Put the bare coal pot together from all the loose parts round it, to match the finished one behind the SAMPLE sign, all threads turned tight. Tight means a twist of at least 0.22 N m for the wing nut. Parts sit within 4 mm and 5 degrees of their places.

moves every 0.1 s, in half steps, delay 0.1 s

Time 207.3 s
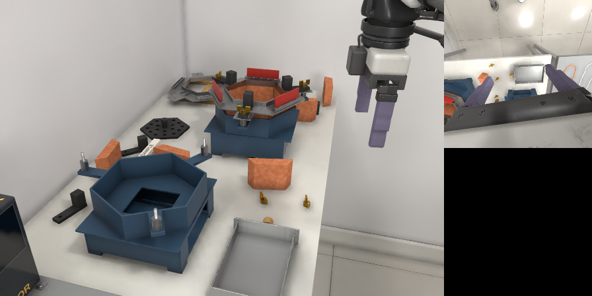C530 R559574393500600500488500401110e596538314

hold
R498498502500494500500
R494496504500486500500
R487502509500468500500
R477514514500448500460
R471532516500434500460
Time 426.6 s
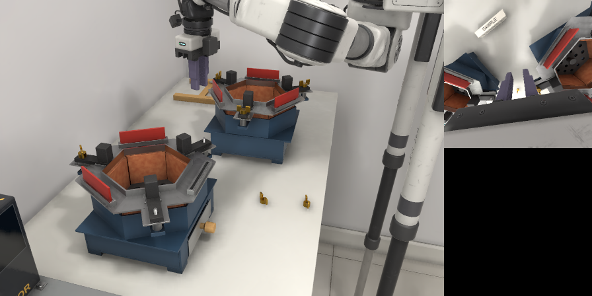C530 R490593488500600500557501582022e535540408

R561508624502492500500e433482571
R563508624500492500500e434472583
R565506626502492500500e434474595
R563506626502492500500e431488603
R563506624502490500500e436494613
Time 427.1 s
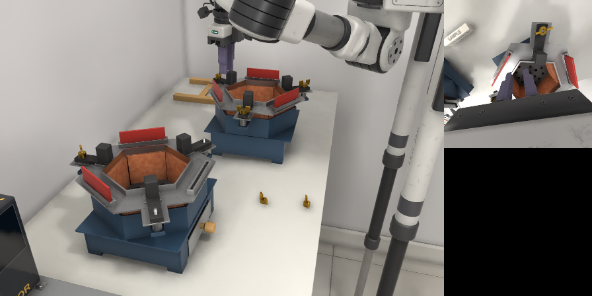C530 R507595520500600500551500586022e517535428

R563508624502490500500e434514623
R563512622502492500500e443520630
R563520620500492500500e455514633
R560532616500492500500e471506634
R558546614502492500500e483506632
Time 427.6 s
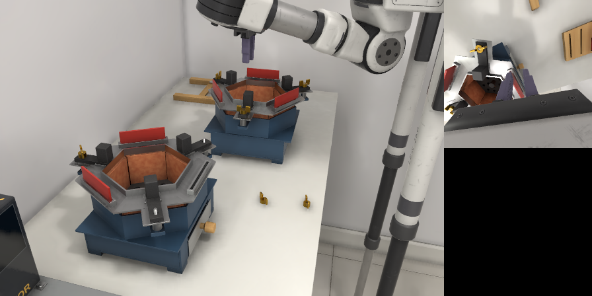C530 R524598551500600499544501590022e502536461

R558556610502492500500e493512629
R556562608502492500500e501522628
R556564608502494500500e509532628
R556564608502494500500e517536625
R556564608502492500500e527540622
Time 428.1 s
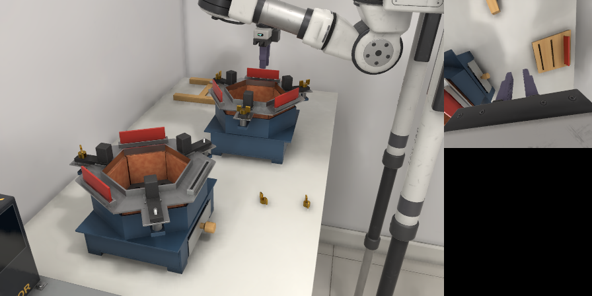C530 R539614580500600499538501593022e501541496

R554564608502492502500
R551564605502492502500
R549562599502494500500
R540556581502496500500
R528544556502496500500
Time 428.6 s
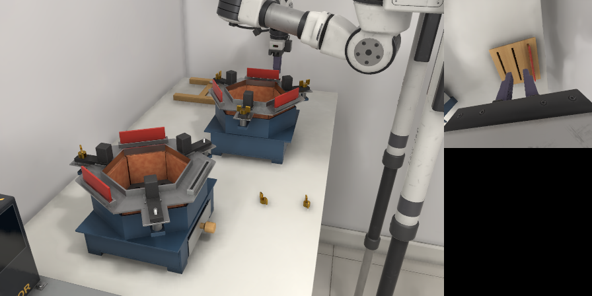C530 R552629604500600499532501595022e511552526

R514528531
R503512514
hold
hold
hold
R498508498
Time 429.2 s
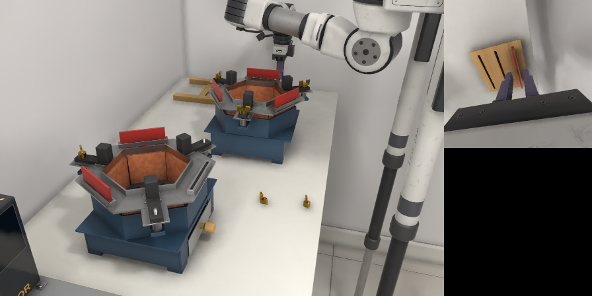C530 R556635613500600500530500595022e516556534

R498518498
R500528500
R500530500
R500524500
R500516500
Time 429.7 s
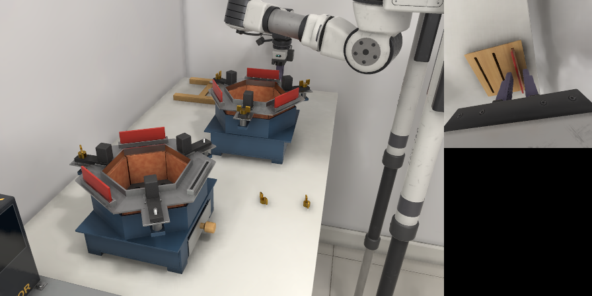C530 R556640612500600500530500595022e516559535

R500510500
hold
hold
R500498500498500500478
hold
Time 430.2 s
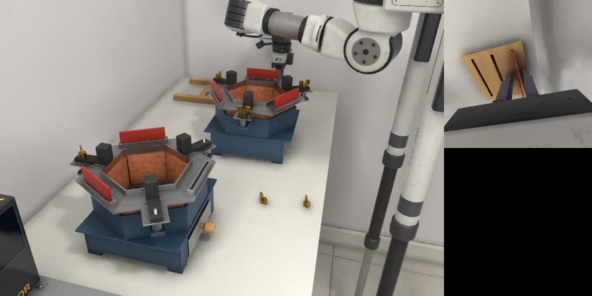C530 R556643612500600500530500595022e516560535

R500500500500500500500
hold
hold
R500500500
hold
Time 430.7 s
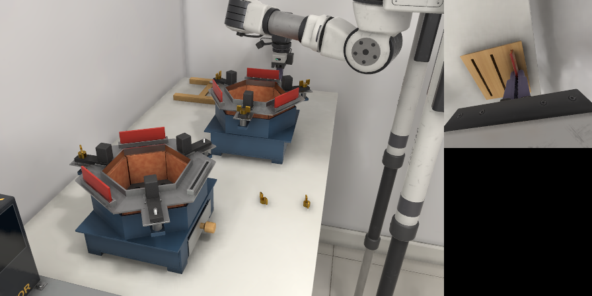C530 R556643612500600499530500595003e516560535

hold
R500482500
R500460500
R500430500
R502406500
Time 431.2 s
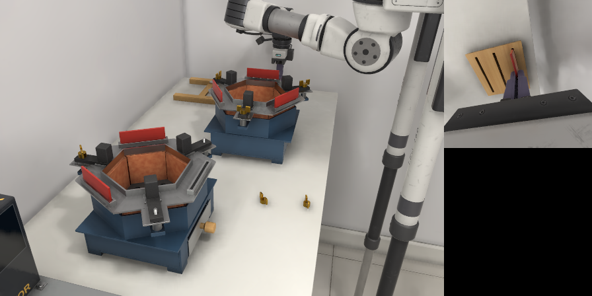C530 R556637612500600499530501595003e516558534

R502390500
R502384500
R502382500
R502384500
R502388500
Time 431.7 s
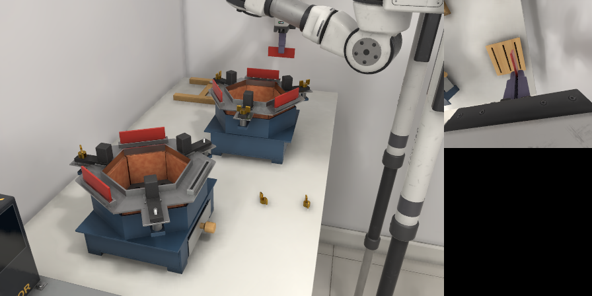C530 R556608612500600500530500595003e517544532

R500396500
R500420500
R502448500
R502474500
hold
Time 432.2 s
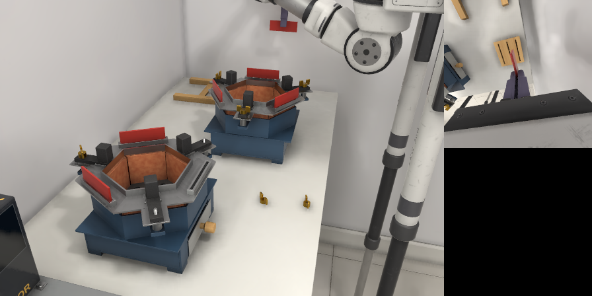C530 R556587612500600499530501595003e520533530

hold
hold
B499502502
B495506509
B490513519
B484520530
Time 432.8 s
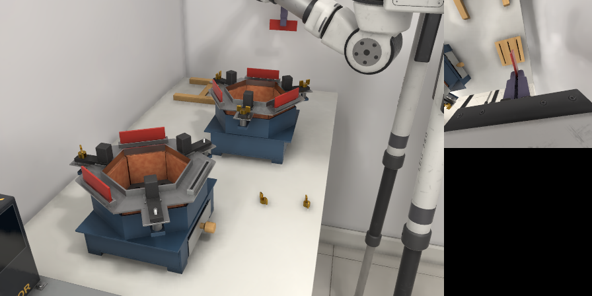C530 R555587611500600499529501596003e520533528

B478526539
B473530547
B470534553
B468538557
B466540560
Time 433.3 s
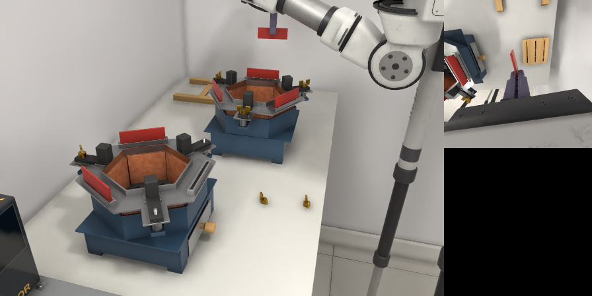C530 R542587580500600499515501599003e519533493

B465540562
B465539561
B467537558
B470534554
B474531548
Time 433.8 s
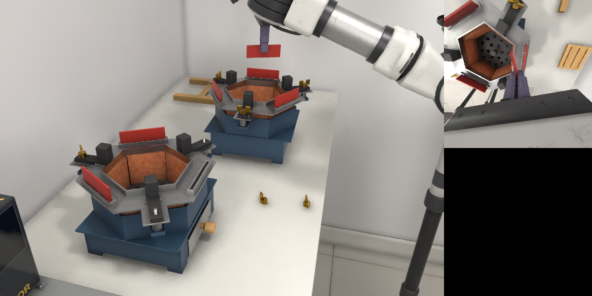C530 R531587530500600499493501600003e528533440

B478526540
B483521531
B488514522
B494507512
hold
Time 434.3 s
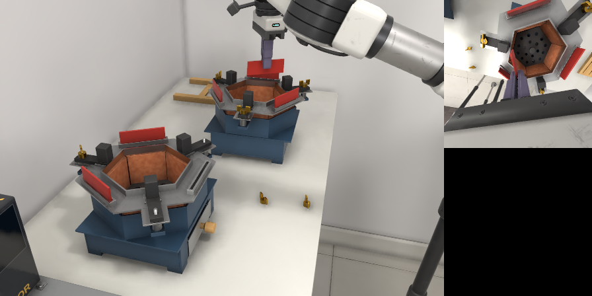C530 R530587499500600500479500598003e539533410

hold
hold
hold
hold
hold
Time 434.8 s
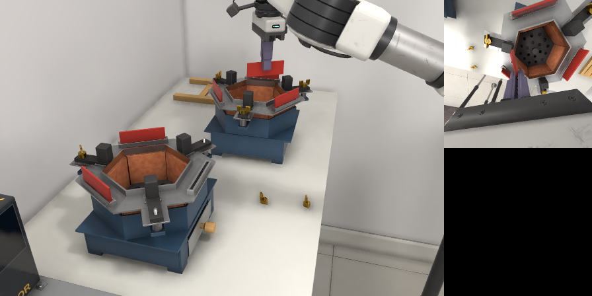C530 R530587498500600499479501598003e539533409

R500498500
R500484496500502500500
R497468490500506500500
R488460473502520500500
R476462450502536500500
R464480420504554498500
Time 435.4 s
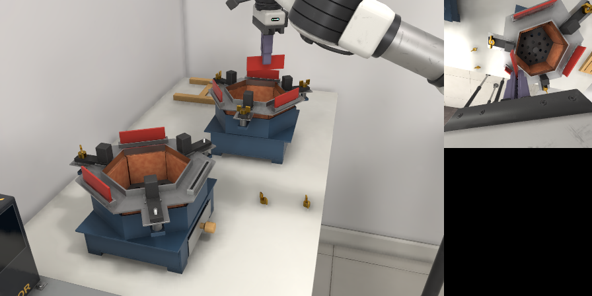C530 R529582495500600500485500599003e540531406

R455502401504568498500
R450516389504574498500
R450520387502578498500
R452522385502580496500
R452522385502580494500
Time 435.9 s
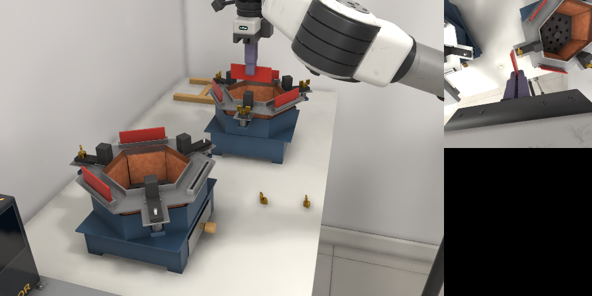C530 R517581470503600503543496590003e538537382

R450522383502578494500
R450520385502580496500e519516428
R450520385500580496500e524504436
R450520383498580496500e526488446
R450522383498578494500e525496450
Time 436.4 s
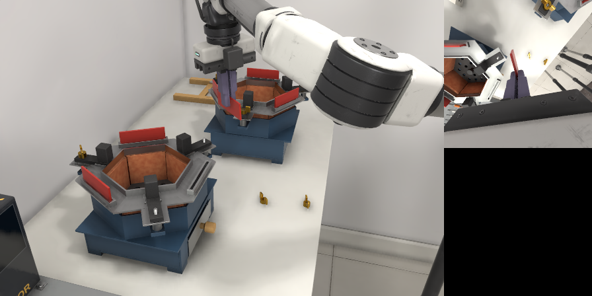C530 R504587440509600500592492539003e542544362

R452524389498576494500e523494458
R459534403498566496500e520496467
R466542422498554498500e514506473
R479542451498534498500
R488538477498518500500
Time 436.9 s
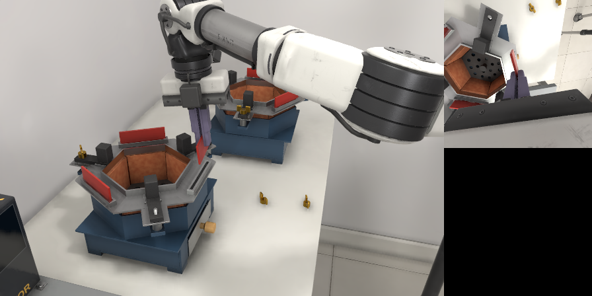C530 R493595414511599493597488478003e547543352

R495522492
R500508498500502500500
hold
hold
hold
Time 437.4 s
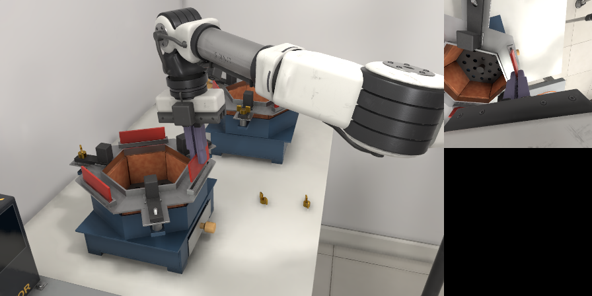C530 R491600410511599491595487471003e547546350

hold
R500498500
R500498502
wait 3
R500502498
R498506498
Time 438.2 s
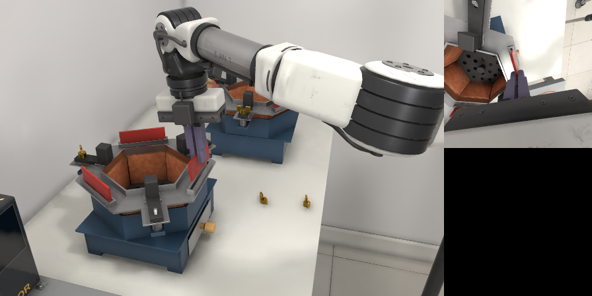C530 R491600411511599491595487471003e547546351

R498510496498500502500
R498510498
R500510498
R500508500
R498504500
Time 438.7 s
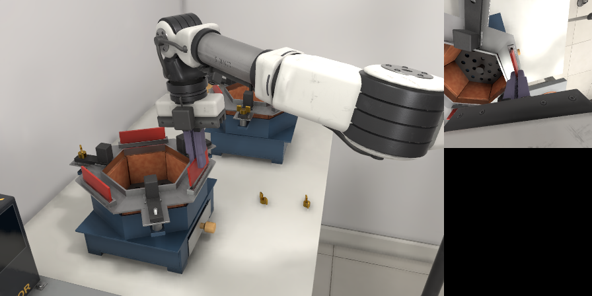C530 R491602410510599490595488471003e547547350

R496504502
R496504502500500504500
R498504502503500508500
R500502504505500514500
R502504504507500514500
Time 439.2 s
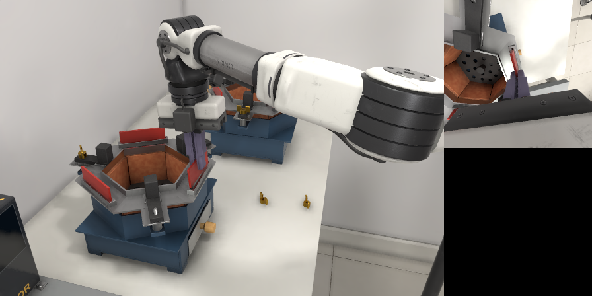C530 R491603411507599492595491471003e547547349

R502506502509500511500
R502506500511500507500
R500508498508500503500
R500510498506500500500
R500508498
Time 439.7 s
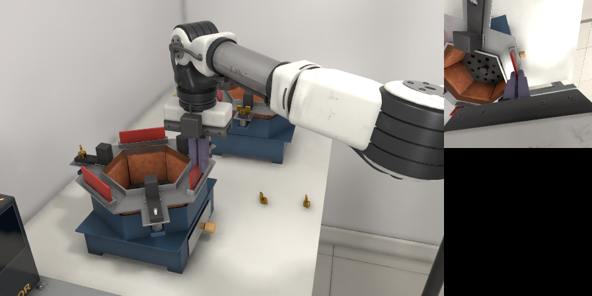C530 R491605411500600499596500470003e551549344

R500504498502500500500
hold
hold
R500500500
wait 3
R500500500500500500513
hold
hold
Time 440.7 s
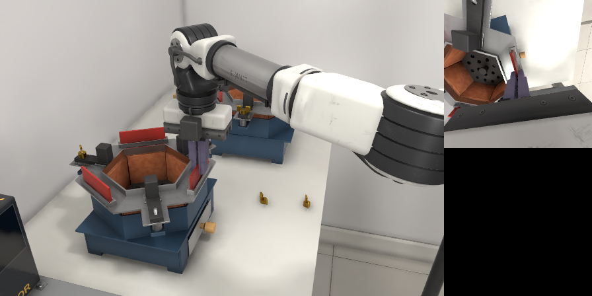C530 R491606411500600500596500471003e551550343

hold
hold
hold
R500494500
R500478500
R504456504500500500518
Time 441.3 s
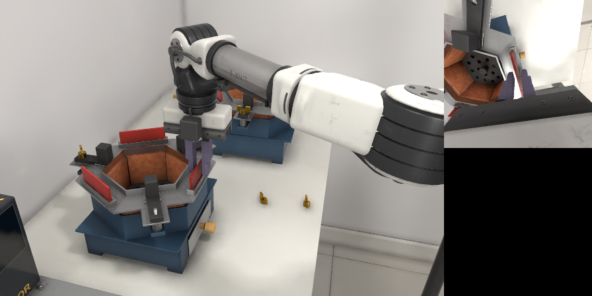C530 R491605411500600500596500471016e551550343

R513434513500496500500
R526434526500492500500
R545466543500486500500
R562510558500482500500
R567552563500480500500
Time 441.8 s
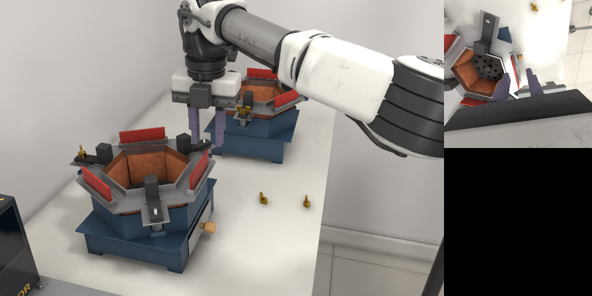C530 R497593416500600500597500476034e552543345

R564580562500482498500
R560598558500484498500
R556608552500484500500
R552612550500484500500
R550610549502486500500
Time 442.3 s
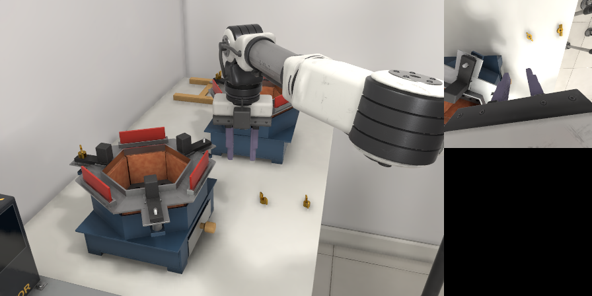C530 R513613431500600499600500492034e548549348

R547604545502486500500
R541592537500488500500
R528570526500492500500
R517544515
R506520506
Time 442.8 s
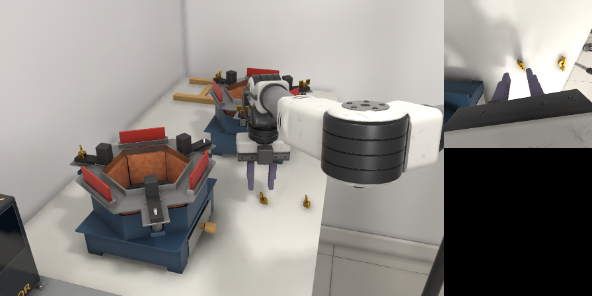C530 R525638442500600500600500503034e542560355

hold
hold
R502506498
R504514498
R504522498
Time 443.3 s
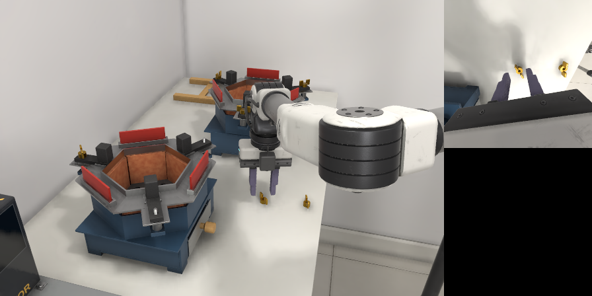C530 R526642442500600500600500504034e542561356

R502526500
R500522500
R500516500
hold
hold
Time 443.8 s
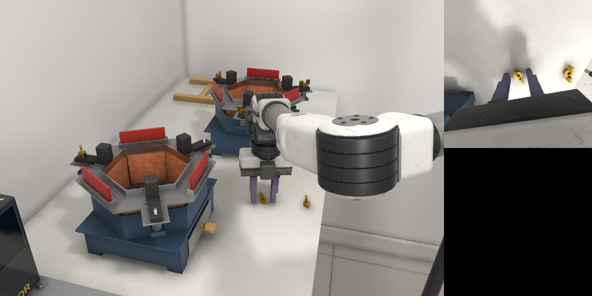C530 R526647442500600500600500504034e541564356

hold
R500500500500498500466
hold
hold
hold
hold
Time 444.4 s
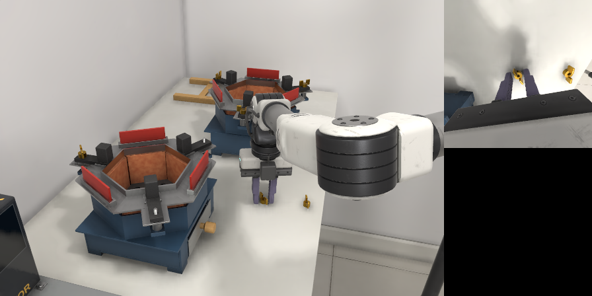C530 R526647442500600500600500504024e541564356

hold
hold
hold
R498484500e502496496
R492462501500496500500e502488498
R482434501500490500500
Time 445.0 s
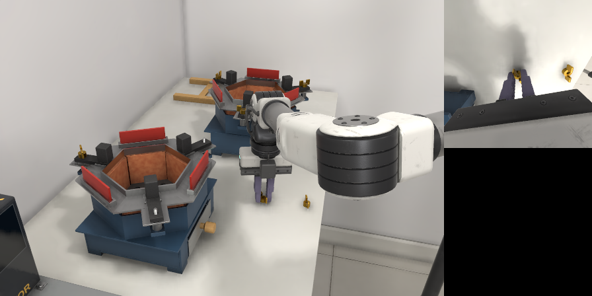C530 R526645442500600500600500505014e541564356

R470414502500484500500
R458400503500478500500
R450398502500474500500
R448396502500472500500
R448396504500472500500
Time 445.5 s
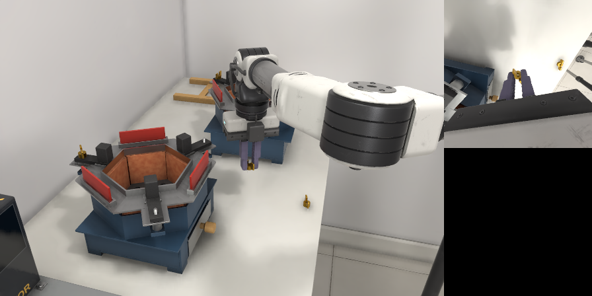C530 R516621442500600500597500523014e542554356

R446396504500472500500
R442400504500472500500
R438416502500468500500
R434442503500466500500
R440484502500468500500
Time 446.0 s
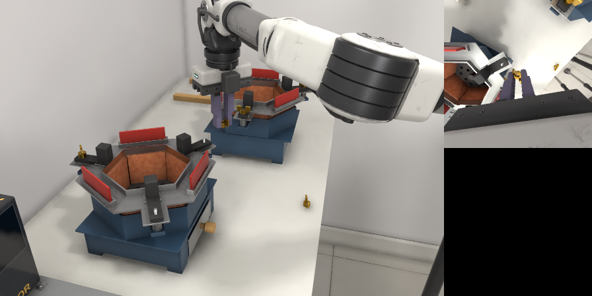C530 R501597443501600500587499549014e542542362

R452522501500476502500
R472542502500486502500
R488540501
R498522500
hold
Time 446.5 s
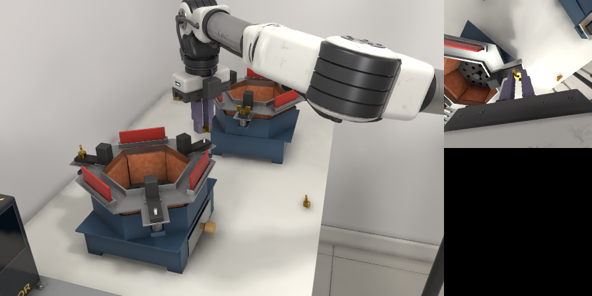C530 R492602444500600500579500561014e540544367

hold
R500500500
R500502500
R502504498
R502508496
R502512496
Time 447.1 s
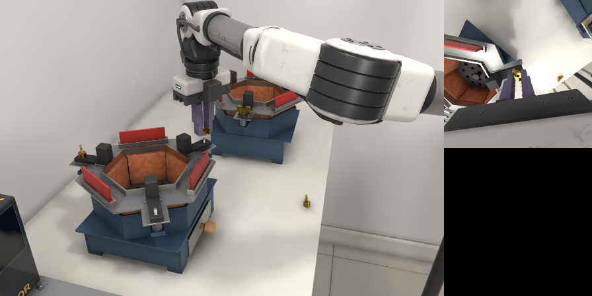C530 R492603443500600500579500561014e540544367

R500516498
R500514500
R500510500
R500508500
R500506498500506500500
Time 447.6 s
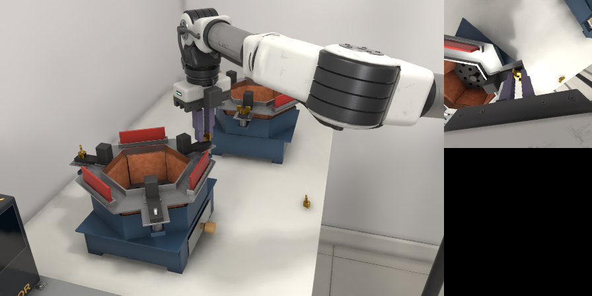C530 R492606443500600500579500561014e540546366

R498504500500540500500
R500504500500578500500
R500504500500598500500
R500504500500602500500
R500504500498602500500
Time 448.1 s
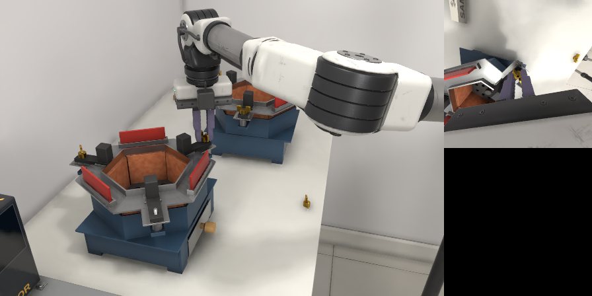C530 R492606443500600500599500511014e539548366

R500504500498602500500
R502504500500602500500
R502504500500602500500
R502504498500604500500
R502504498500596500500
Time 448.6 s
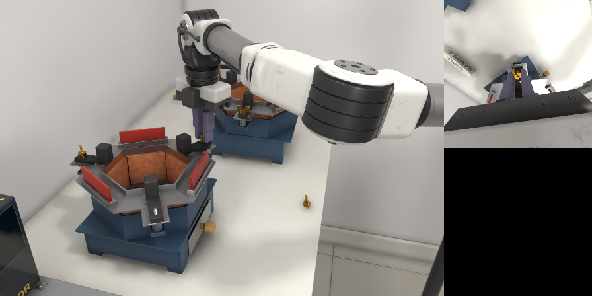C530 R492606443500600500569500428014e539551366

R502504498498562500500
hold
R502504498500506500500
hold
hold
